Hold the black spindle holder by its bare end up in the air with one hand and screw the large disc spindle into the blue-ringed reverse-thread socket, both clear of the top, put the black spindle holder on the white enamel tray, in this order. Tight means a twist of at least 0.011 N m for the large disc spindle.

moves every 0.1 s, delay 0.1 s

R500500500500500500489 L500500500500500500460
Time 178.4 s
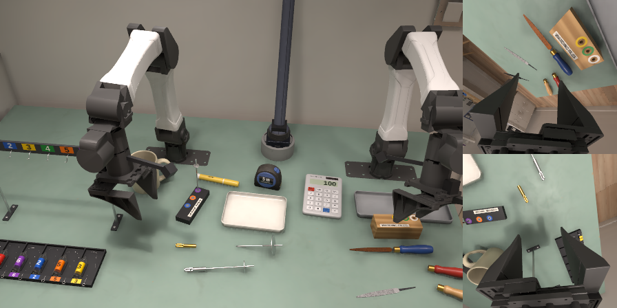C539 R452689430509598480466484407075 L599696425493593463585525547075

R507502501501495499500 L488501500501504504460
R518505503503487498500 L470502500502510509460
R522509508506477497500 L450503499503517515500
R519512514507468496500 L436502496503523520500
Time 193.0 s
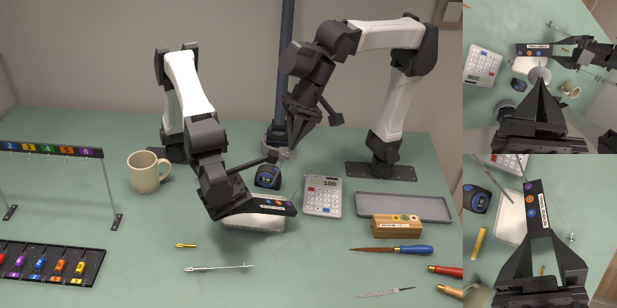C539 R515693438540591505531492405039 L535664449467592478407464490002

R503491502499500497500 L500502495499498503500
R502492501499500498500 L500507492501497504500
R502492502 L501510491501497504500
L501508490501497505500
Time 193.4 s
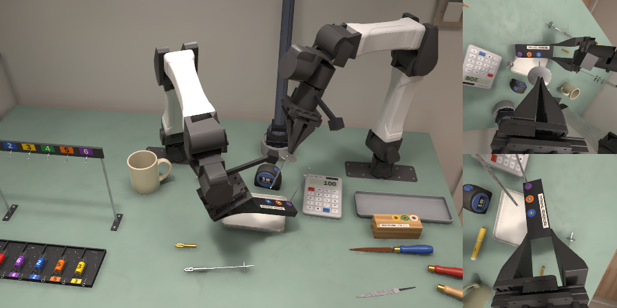C539 R514693437540592505531492405039 L535668447466591478409462486002

L501507491500497504500
L500505493500498504500
L500503496500499504500
L500501497
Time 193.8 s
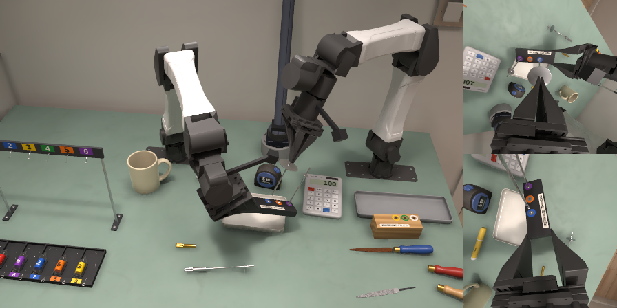C539 R515693437540592505531492405039 L536671445464591479410461483002

L499499498499499503500
hold
hold
hold
R505492503501501498500 L499497499499500502500
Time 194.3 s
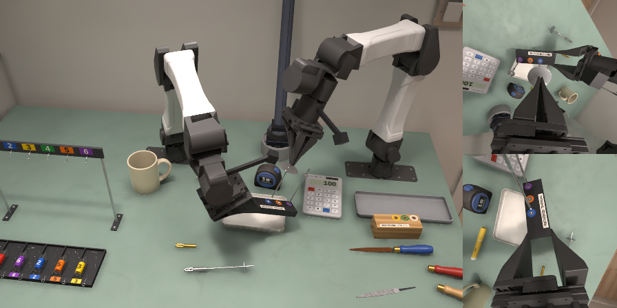C539 R515693437540592505531492405039 L536672444464591478410460482002

R508492504502503498500 L499497500499500501500
R508492504
L499497499499500501500
hold
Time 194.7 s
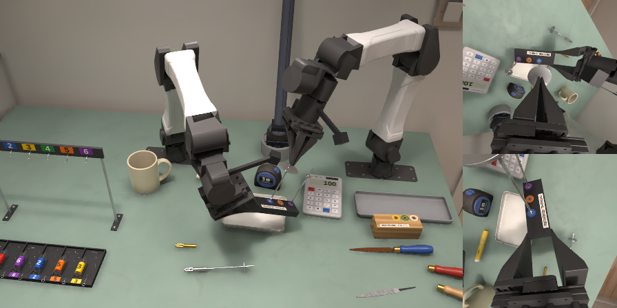C539 R516693438540592506528494404039 L535672445464591478410460483002

hold
hold
R504491501500501497500
R504490501500502496500
R504490501
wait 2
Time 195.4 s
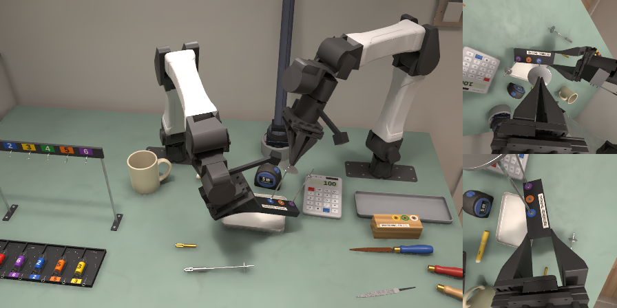C539 R516693438540591506527495404039 L535672445464591478410460483002

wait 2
L498502498500500499500
L497507498501500498500
L496508498501500498500
L497506498
L497506498500500499500
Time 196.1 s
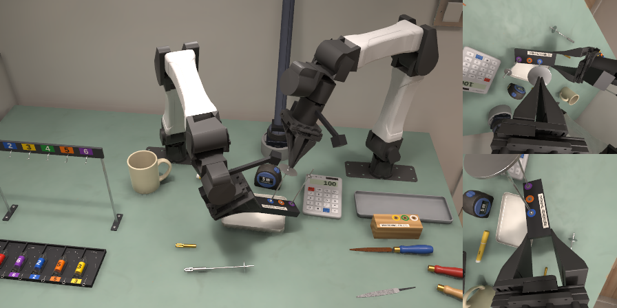C539 R516693438540591506527495404039 L535674444466592479409462482002

L496506498
L497506497
L498506498501500499500
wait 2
L497505499506487501500
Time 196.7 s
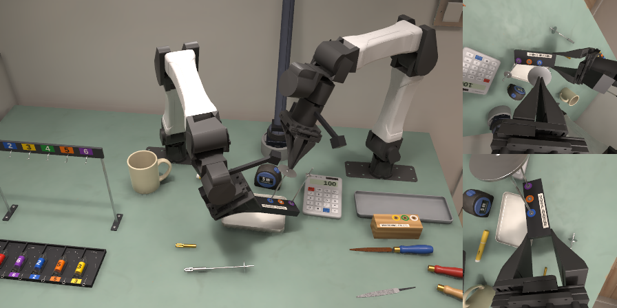C539 R516693438540591506528494404039 L535674444466592479409462482002

L498506499511473504500
L499506499517459506500
L499506500520452507500
L499505501521448507500
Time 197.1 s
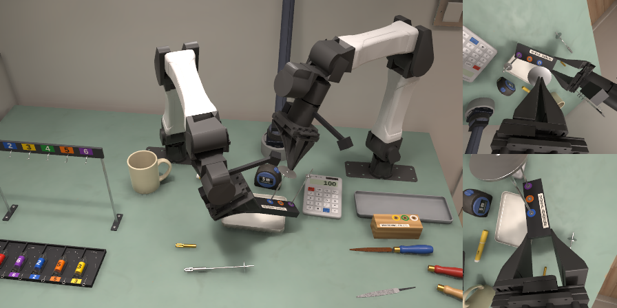C539 R515693438540592506527494404039 L535674444468593480434463434002

L499505501521448507500
L498506501522446508500
L498506501523446508500
L498506500523446508500
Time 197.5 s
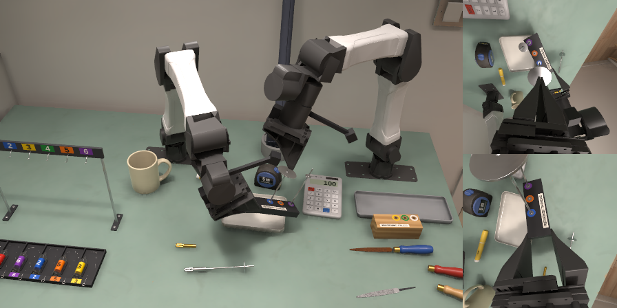C539 R515693438540592506527494404039 L535674444470594483491480402002

L498505500523446508500
L498505500522446508500
L498505499522446508500
L499504499522446508500
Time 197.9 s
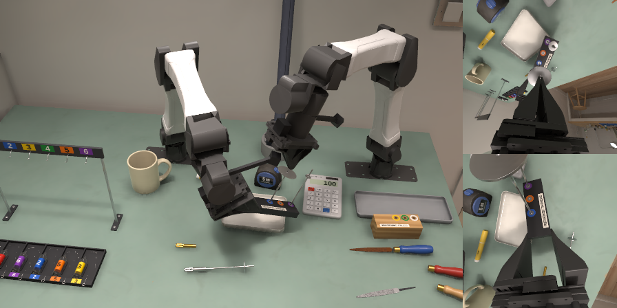C539 R515693438539592506527494404039 L535675445468594489567515427002

L499505498522446508500
L499505498521446508500
L499504498521445508500
L499504498521445508500
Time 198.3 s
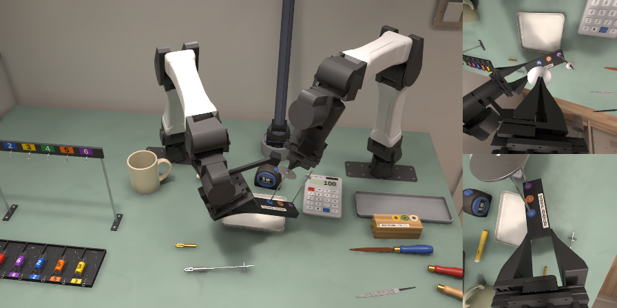C539 R515693437539592505527494404039 L534675445464593492593535488002

L500503498520446507500
L500503497520446507500
L501502497519447507500
L501502497517452506500
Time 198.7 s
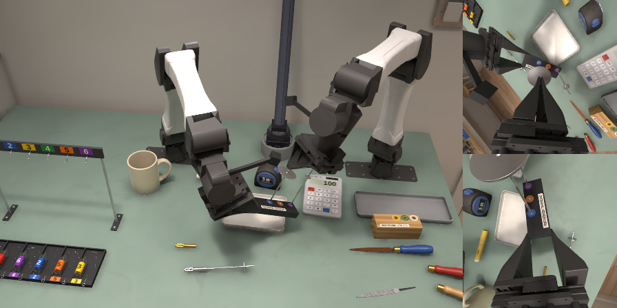C539 R515693437539592505527494404039 L533675445460591491569537562002

L502502497513461505500
L503502497508476502500
L503502498502489500500
hold
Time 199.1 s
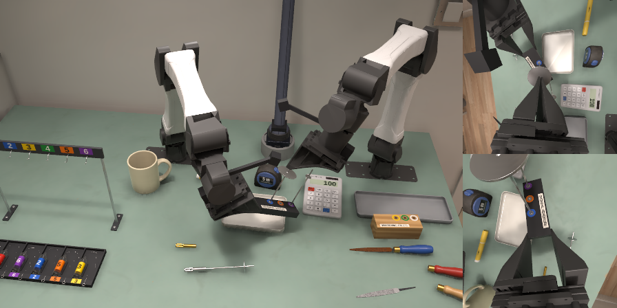C539 R515693437540592506527494404039 L533675445458590489533526590002

hold
L503502499499499498528
hold
hold
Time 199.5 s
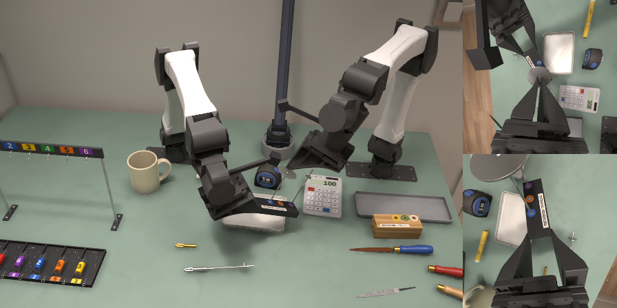C539 R515693437540592506527494404039 L533675445458590489532526591028

hold
L502502499498501498500
L503501499494513497500
L503500499488527495500
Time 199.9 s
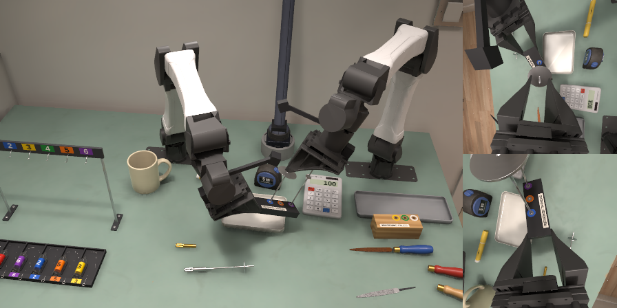C539 R515693437540592506527494404039 L534675445459590489543530585030

L502499499484541493500
L502499498481549492500
L503499498480554492500
L504499499480555492500
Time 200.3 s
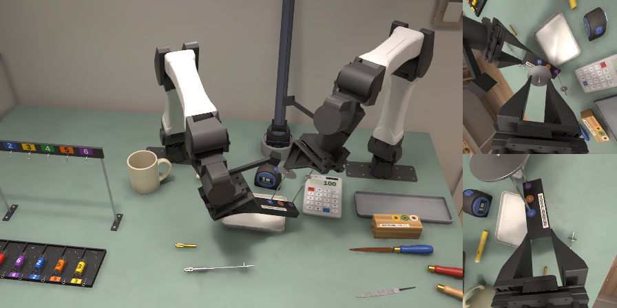C539 R515693437540592506527494404039 L535675445461592491587540530030

L503499499480554492500
L501499500479555491500
L501500500479555491500
L501501500479555491500
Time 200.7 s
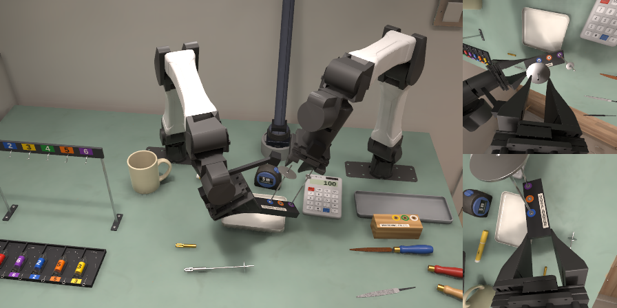C539 R515693437540592506527494404039 L535674444464593492587531461030

L502501499479554491500
L501500499478555492500
L501500498478555492500
L500499498478555492500
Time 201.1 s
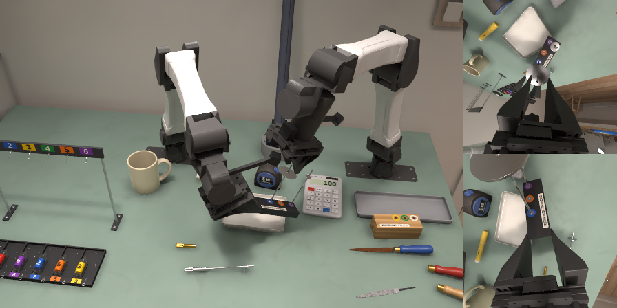C539 R515693437540592506527494404039 L535674444467594490527500404030

L500498499478555492500
L501497500477555493500
L497498502477557495500
L495498502477557496500
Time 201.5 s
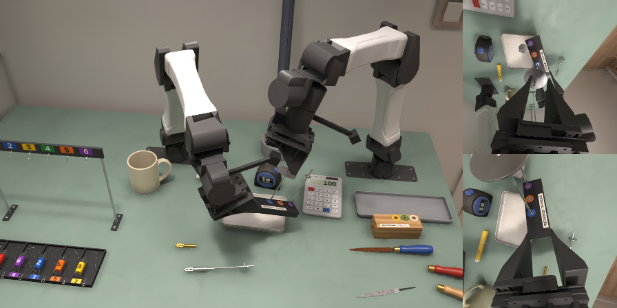C539 R515693438539592506527494404039 L536674443468594487462475411030

L497497500477555496500
L498496499477553496500
L499497500479547496500
L499497500482539497500
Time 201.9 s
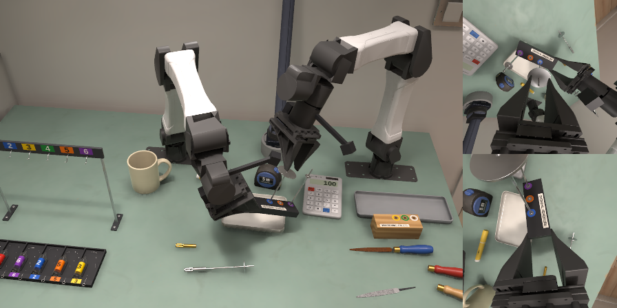C539 R515693438539592506527494404039 L535674443464592485414461467030

L499498500489523498500
L499497500495510500500
L500498499
hold
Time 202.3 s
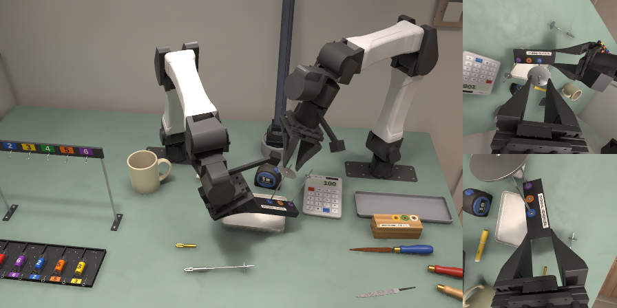C539 R515693438539592506527494404039 L535674443463592484408461489030

L500498499499500501470
hold
hold
hold
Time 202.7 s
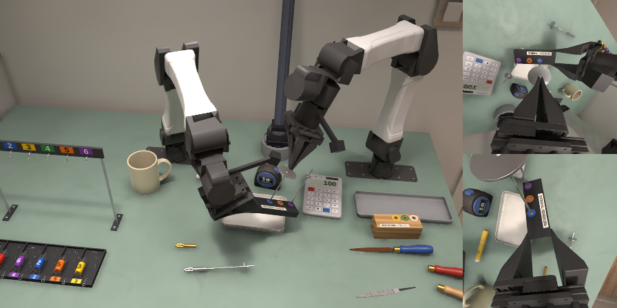C539 R515693438539592506527494404039 L535674443463592484408462489002

L500497499500498502500
L500497499505486504500
L501497499510472506500
L501498498516459508500
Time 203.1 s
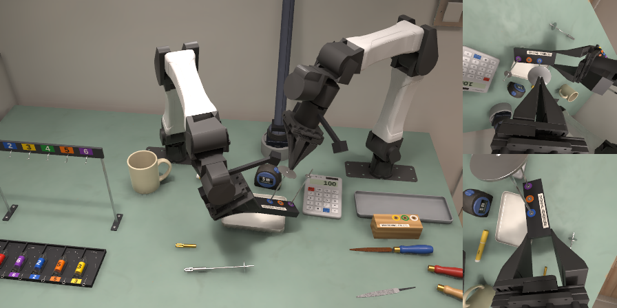C539 R516693438540592506527495404039 L535674443462591484416459464002

L501498498520451509500
L500498500521447509500
L500498499521446509500
L499499499522446510500
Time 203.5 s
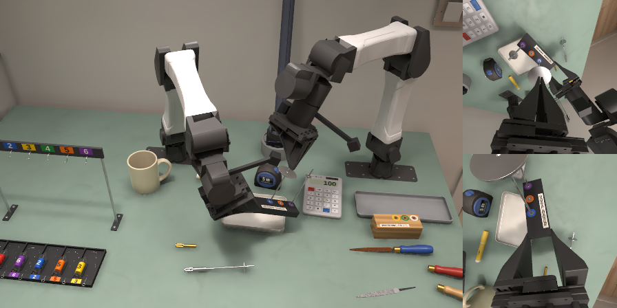C539 R515693438540592506527495404039 L536674444463592484469472409002

L499499499522446510500
L499499499522445510500
L499499499522445510500
L498499498522445510500
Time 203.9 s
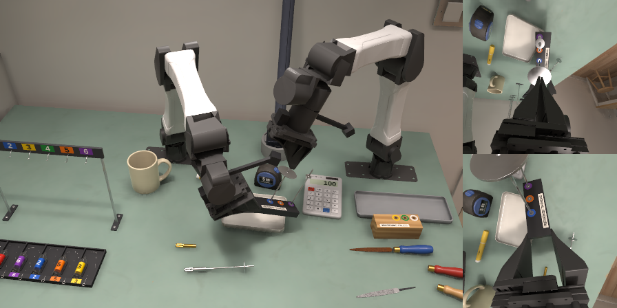C539 R516693438540592506527495404039 L536674445463592485542502409002

L498499498522445509500
L499498497522446509500
L499498497522445509500
R504490502500500496500 L499499497521445509500
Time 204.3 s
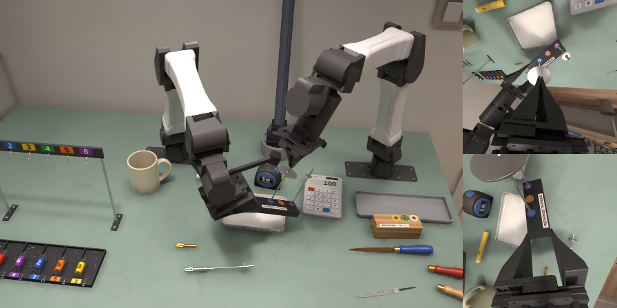C539 R516693438540591506526495404039 L535674445463592486586528457002

L499499498521445510500
L500499498521445510500
L500498498521446510500
L500498497521445510500
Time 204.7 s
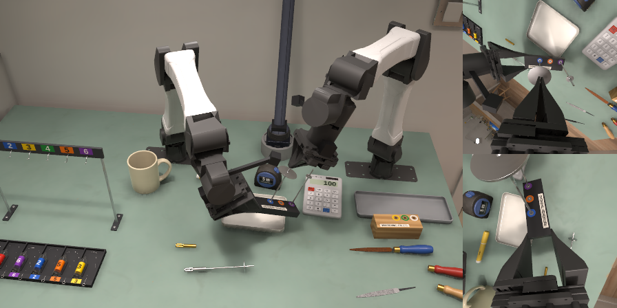C539 R516693438540591506526495404039 L534674445463592486585540535002

L501498497520447510500
L501497497518453509500
L501497498515461507500
L501496498508476505500
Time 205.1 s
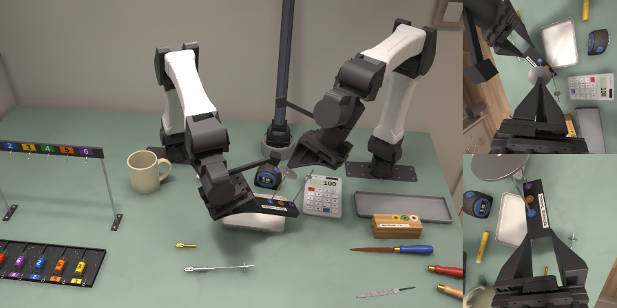C539 R516693438540591506526495404039 L534674445463592486541530586002

hold
L502496499
hold
L501496500499499501528
hold
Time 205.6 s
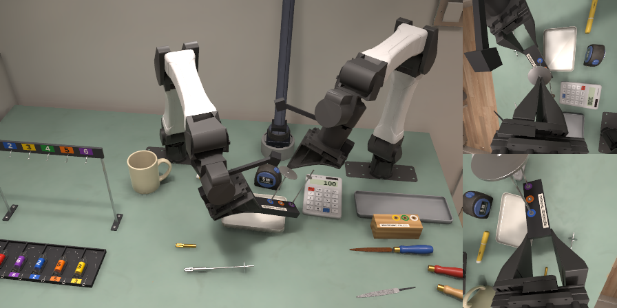C539 R516693438540591506526495403039 L534674445463592486533527590009

L502496499
hold
L501496500497502501500
L502496500493513499500
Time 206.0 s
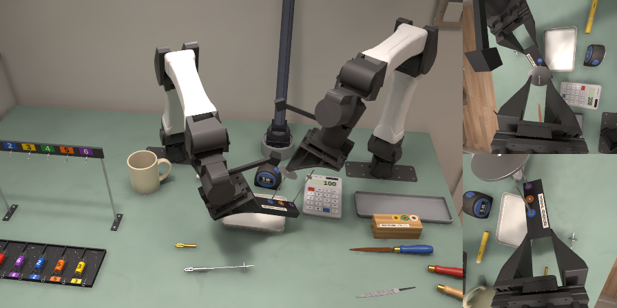C539 R516693438540591506526495403039 L534674445462592486534528590030

L502496499488526496500
L501496498483539494500
L501498498480548492500
L503500499479553491500
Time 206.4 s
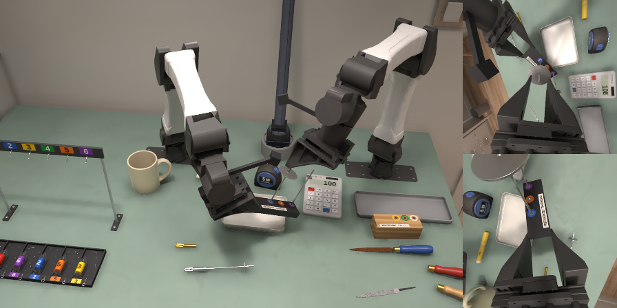C539 R516693438540591506526495404039 L534673445462591485566539564030

L504501499479553490500
L503501499479552490500
L502501500478553490500
L501501500478554490500
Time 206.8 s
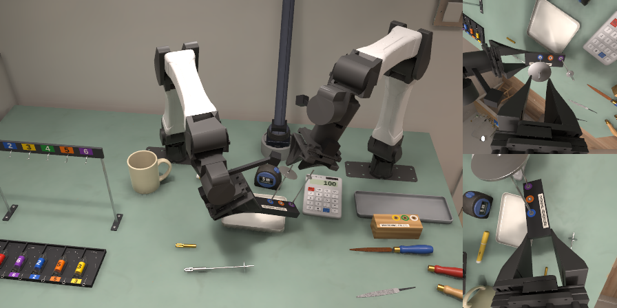C539 R516693438540591506526495404039 L536673444462591485592537491030

L502501500479554490500
L502502499479554490500
L502502498478553490500
L501502498477553490500
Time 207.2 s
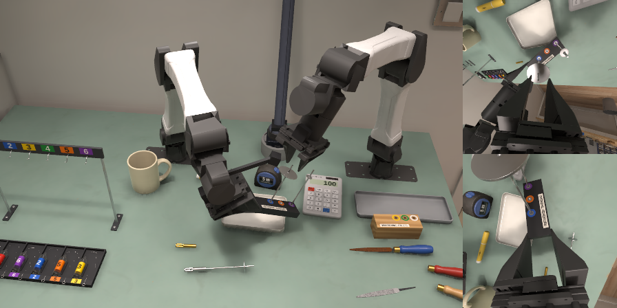C539 R516693438540591506526495404039 L536673444461591485555510417030

L500501498478553490500
L500501499478553491500
L501500499477554491500
L500498499477553492500
